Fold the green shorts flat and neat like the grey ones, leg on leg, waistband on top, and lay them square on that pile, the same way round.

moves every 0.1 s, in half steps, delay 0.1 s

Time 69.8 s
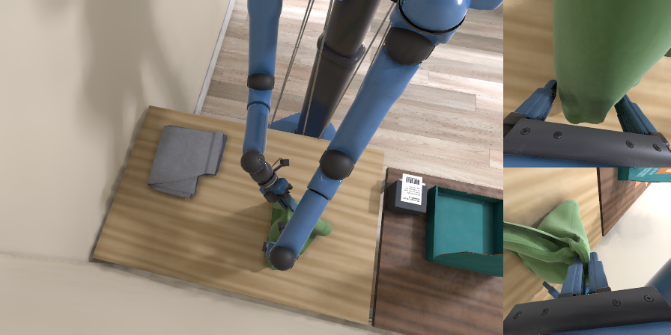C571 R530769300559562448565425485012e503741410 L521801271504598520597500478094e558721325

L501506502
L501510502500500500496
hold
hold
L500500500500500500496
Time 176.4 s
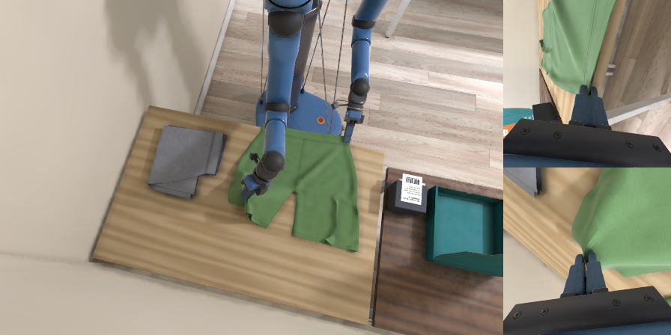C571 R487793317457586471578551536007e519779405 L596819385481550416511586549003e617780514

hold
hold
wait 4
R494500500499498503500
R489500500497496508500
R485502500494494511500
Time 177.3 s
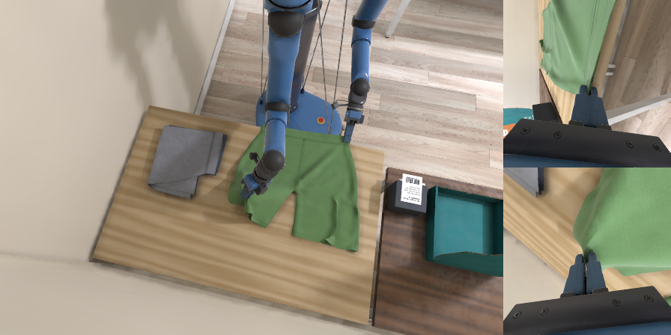C571 R487793318456585470577553537007e519779406 L596819385481550416511586549003e617780514

R482504498491494516500
R480508499490494519500
R484508498489492521500
R488510498489492521500
R496514500490492519500
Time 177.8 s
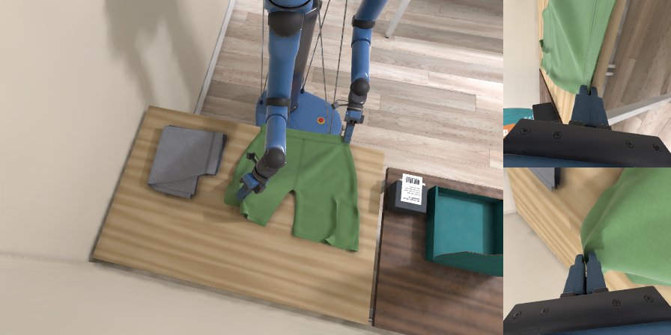C571 R482795317445573460564568536008e520781413 L596819385481550416511586549003e617780514

R508520503494494513500
R520526507498498505500
R526528507
R529526508501502497500
R531526507502502493500
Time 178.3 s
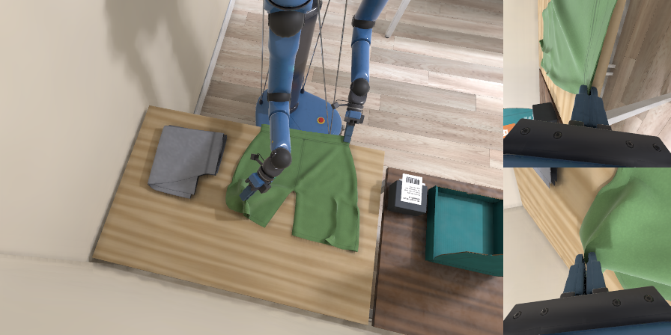C571 R486801318441568456558573536007e522783421 L596819385481550416511586549003e617780514

R532526509505504490500
R532526509506504487500
R530526505505504485500
R526526505508506482500
R520524503509506479500
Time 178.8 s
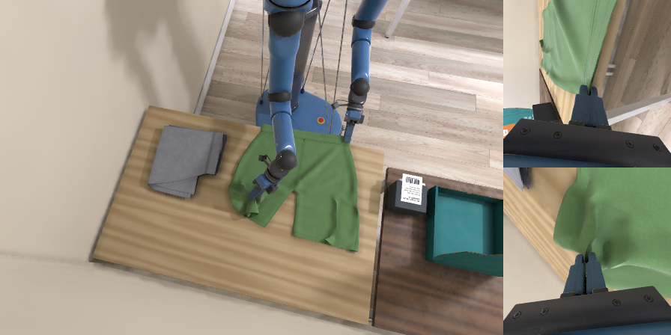C571 R495809320448576461567565536007e522783421 L596819385481550416511586549003e617780514

R515522500509506479500
R511518500508506482500
R506512500507504484500
R504510500505502490500
R503506501502502495500
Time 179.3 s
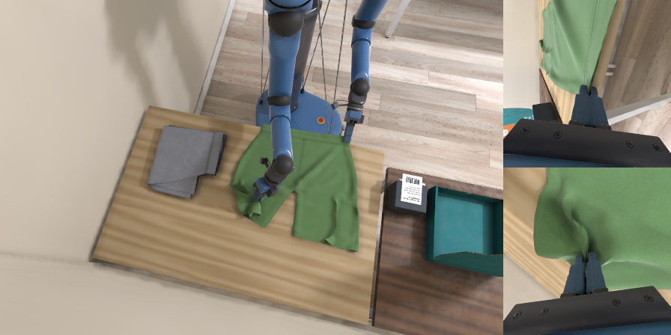C571 R498814320460586470579550536007e522782416 L596819385481550416511586549003e617780514

hold
hold
R500498500500500500517
hold
hold
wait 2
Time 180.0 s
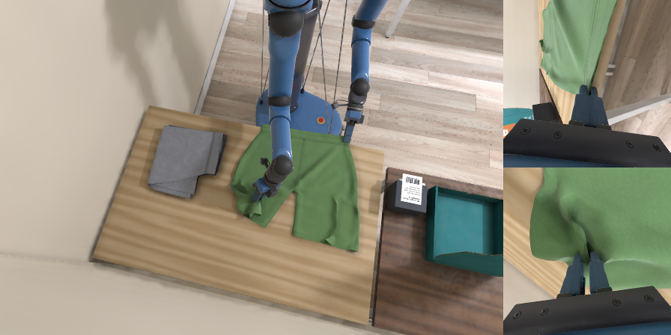C571 R498814320461587471580548536020e522782415 L596819385481550416511586549003e617780514

hold
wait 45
R506494504500496500500
R512484508501494497500
R518468512503490497500
R518456514505484496504
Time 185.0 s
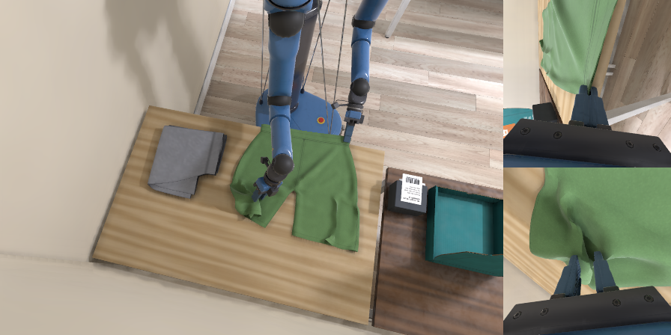C571 R500812321462587470579547538024e522782416 L596819385481550416511586549003e617780514

R513452510506476493500
R501450504506472493500
R491456499506468493500
R483464496506466493504
R475468491507466495500
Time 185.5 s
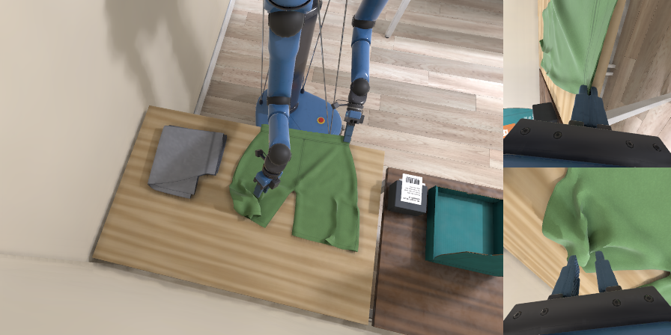C571 R502800323474591467570541558028e521781414 L596819385481550416511586549003e617780514

R468470489505466496500
R468476489505466496500
R468482489507466495504
R467490487505466496500
R467496487501466497500
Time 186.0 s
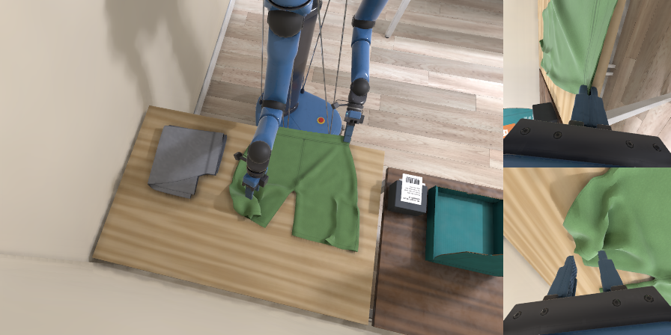C571 R493793320490594466549534580036e515779407 L596819385481550416511586549003e617780514

R466500485499466498500
R466500483499468498503
R468498485499470498500
R472498483499472498500
R477500485499476498500
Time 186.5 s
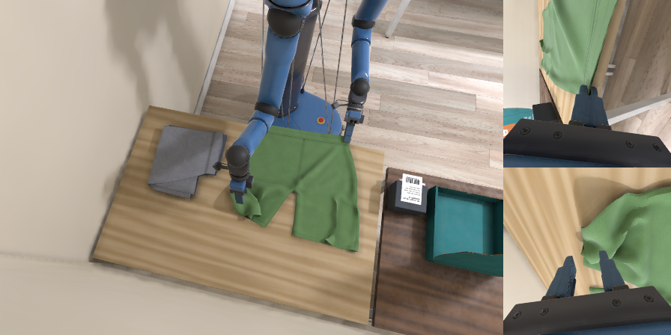C571 R484792316503594466522533592039e509776401 L596819385481550416511586549003e617780514

R483500490499484498500
R491498495500492500500
R497498499500496500500
hold
hold
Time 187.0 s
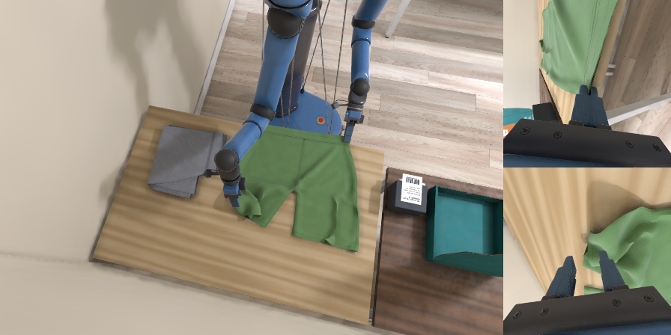C571 R480792314509594466509533594039e505774397 L596819385481550416511586549003e617780514

R497500499499506496500
R493502498499512492503
R491504499498516490500
R487504499497520486500
R485504500497524482500
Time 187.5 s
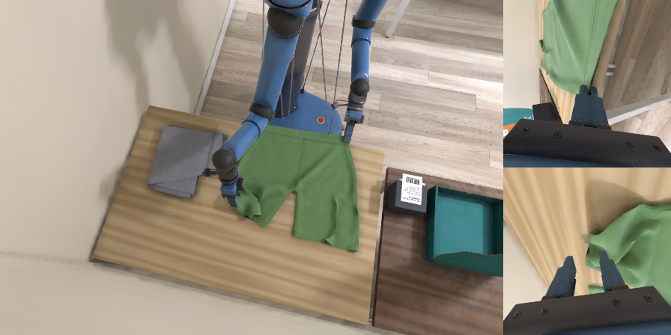C571 R479793313511593465518533593039e504774398 L596819385481550416511586549003e617780514

R484504498498526479493
R484506498498528479500
R485506500496528480491
R487506499496528478500
R485506500496530478492
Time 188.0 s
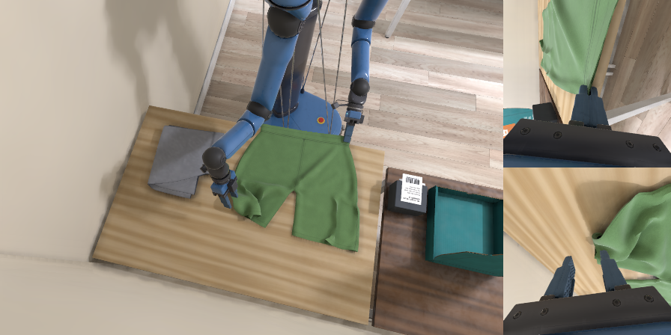C571 R475794313519589458546529584040e501775400 L596819385481550416511586549003e617780514

R485508500496530480500
R487508499496528480500
R488506498496528480500
R488506498498528479500
R488508498502526478500
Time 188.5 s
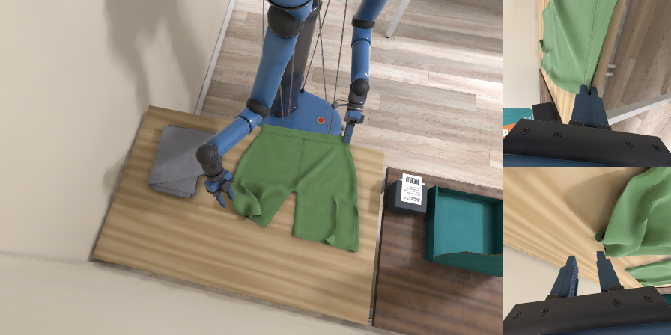C571 R471796312524583449573520566032e500776403 L596819385481550416511586549003e617780514

R489508500506522476497
R489508500509522475507
R491508499511522474500
R490506502511522474500
R490506502511520474500
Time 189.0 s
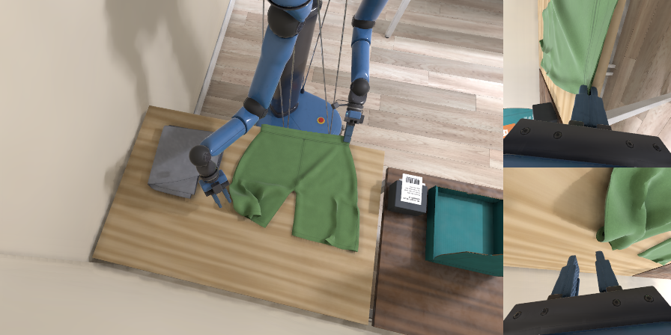C571 R468799312531580448588497547029e498775403 L596819385481550416511586549003e617780514

R490508502511520474500
R490508502511522474500
R493510503511522474503
R493510503509522475500
R492508501509520475495
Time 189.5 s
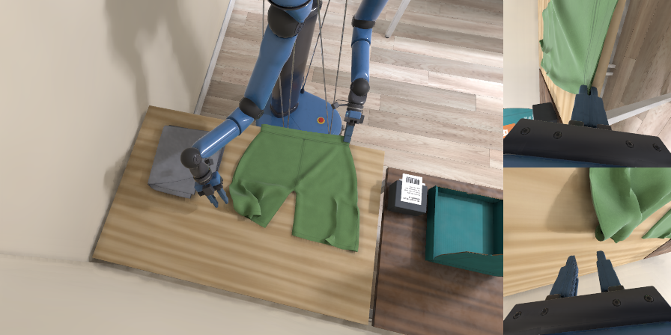C571 R465801313540576449591470527032e494773401 L596819385481550416511586549003e617780514

R492508501511520474500
R494508502511522474500
R497508503511522474504
R498508501511520474514
R500508500514520475500
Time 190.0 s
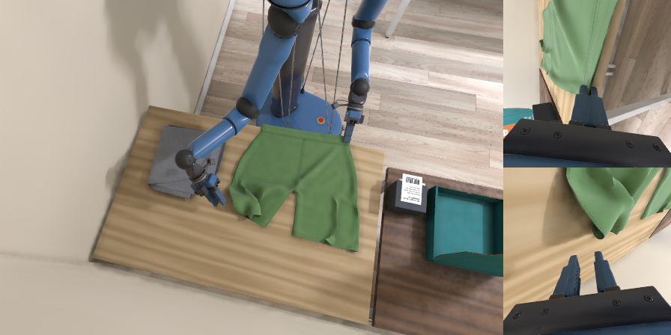C571 R464804313548571448584446504026e491772401 L596819385481550416511586549003e617780514

R500508500516518476500
R500506500519516477500
R500506500521516477488
R501508502521516477500
R501508502521514477500
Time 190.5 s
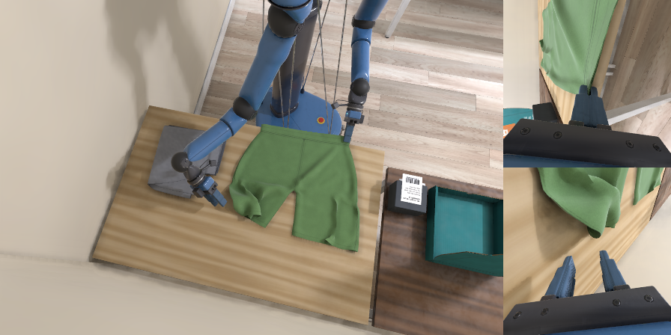C571 R464806313555567450568429480041e488769399 L596819385481550416511586549003e617780514

R503508501521514477500
R502506499521516477500
R502506499523516476500
R503506501523516476500
R503506501521516477500
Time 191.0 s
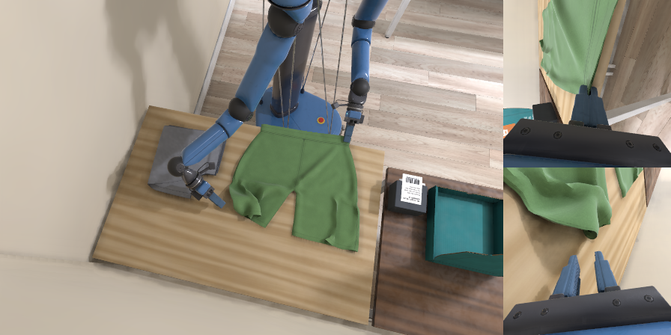C571 R464808313563563455546423456027e484766396 L596819385481550416511586549003e617780514

R504508500521516477500
R504506500521514477500
R504506500518512480500
R506504500517512483500
R504502500514510486500
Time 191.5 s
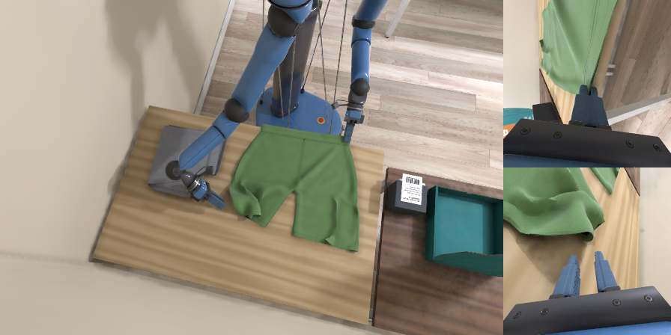C571 R465810313570557458521426436027e480763393 L596819385481550416511586549003e617780514

R504502500509506490500
R502502499504504494500
hold
hold
hold
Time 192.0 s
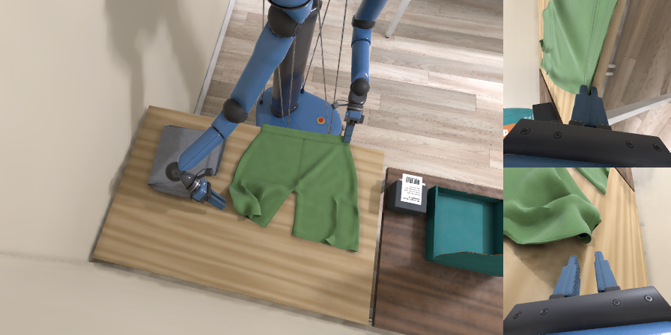C571 R466811313573554458511430430027e479762392 L596819385481550416511586549003e617780514

R505500502500500500503
R512500502
R519500499
R523498498498500501496
R526498496
R530500495
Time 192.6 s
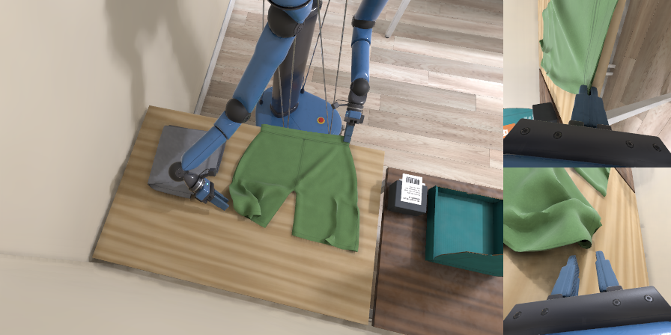C571 R470811313572554457511430430030e482764394 L596819385481550416511586549003e617780514

R531502492
R529504493
R526504494
R521506494
R517506493
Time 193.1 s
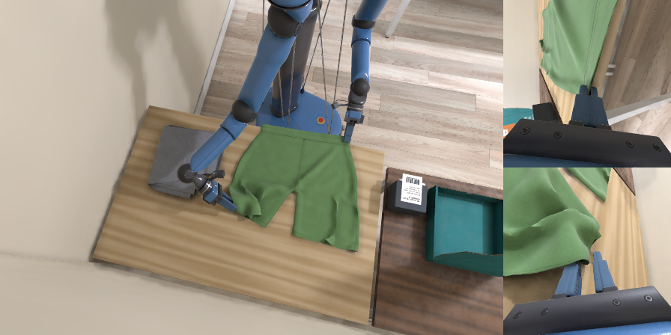C571 R478812311572554457511429430023e488768395 L596819385481550416511586549003e617780514

R511504496
R506502498
hold
hold
R500498500500500500493
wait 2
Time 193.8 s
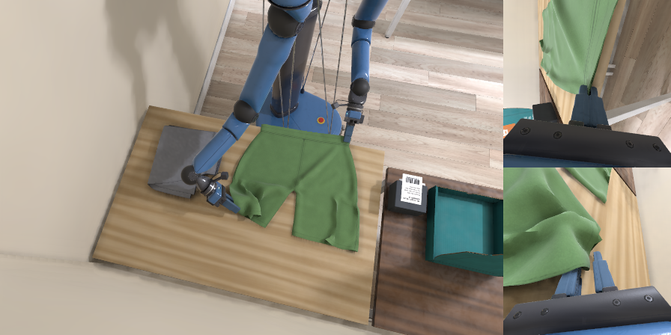C571 R480813310573554457511429430023e489768395 L596819385481550416511586549003e617780514

hold
hold
hold
R500500500500500500494
hold
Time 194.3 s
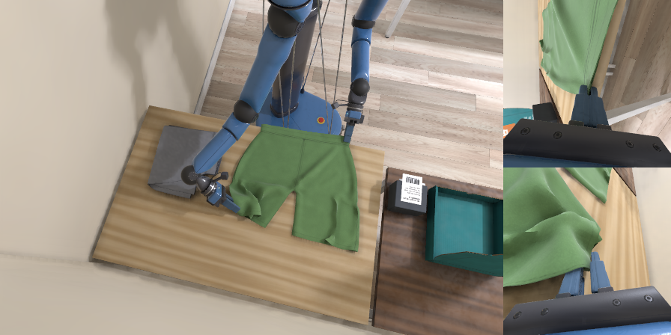C571 R480813310573554457511429430010e489768395 L596819385481550416511586549003e617780514

hold
hold
R501500502500500500497
hold
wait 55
R496494500499502503500
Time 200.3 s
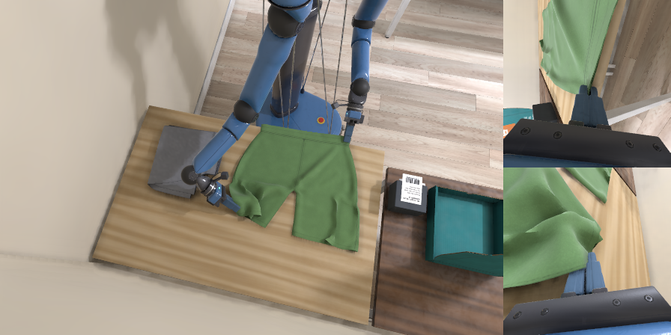C571 R480813310573554457511429430006e489768395 L596819385481550416511586549003e617780514

R494488500494502507500
R488484503491504510500
R484484502489508511500
R477486501485510512500
R472490500482510515500
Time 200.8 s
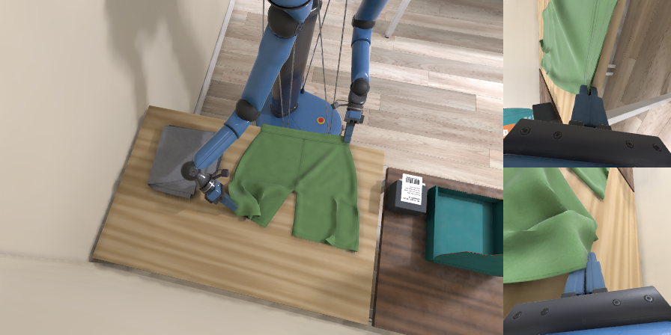C571 R478810310567556451513426434006e491771398 L596819385481550416511586549003e617780514

R472494500483510517500
R475498501482510515500
R475500501481510516500
R473500502483510517500
R473500502484510515500
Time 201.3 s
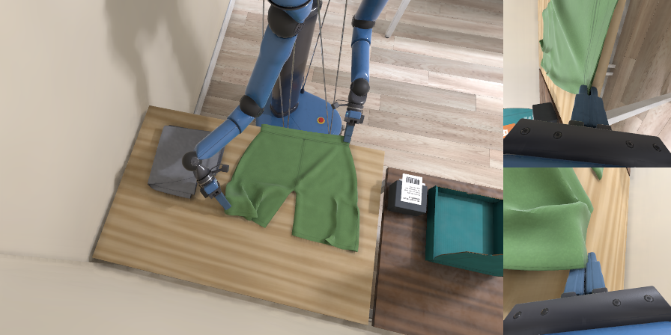C571 R470809310553556436520419445006e495775405 L596819385481550416511586549003e617780514

R475500501485508512500
R479502502489506511500
R485500500492506507500
R492500501495504504500
hold
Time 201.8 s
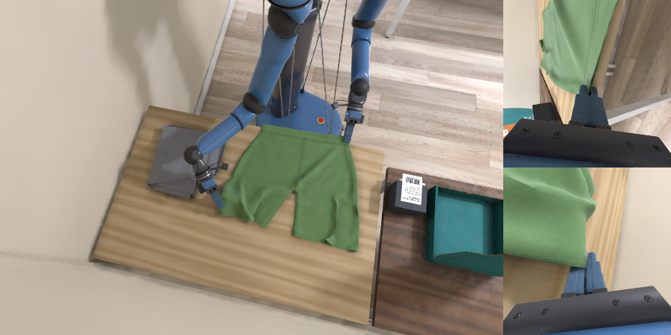C571 R464809311542553426525415453006e497777409 L596819385481550416511586549003e617780514

hold
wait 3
R497500499
R494502500502502499500
R489502500503504501500
R487504501503506501500
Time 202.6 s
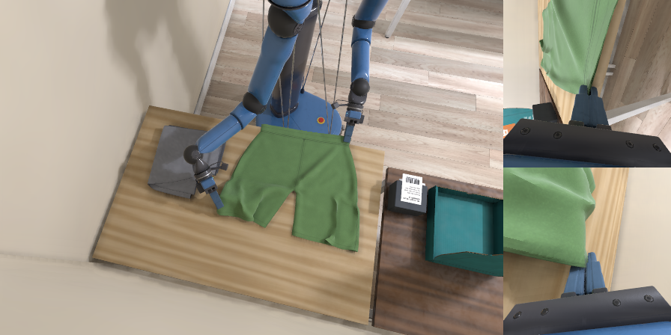C571 R463810311540554426525416453006e497777410 L596819385481550416511586549003e617780514

R487504501503506501500
R487506501503506501500
R489504500501506502500
R491502499501504502508
hold
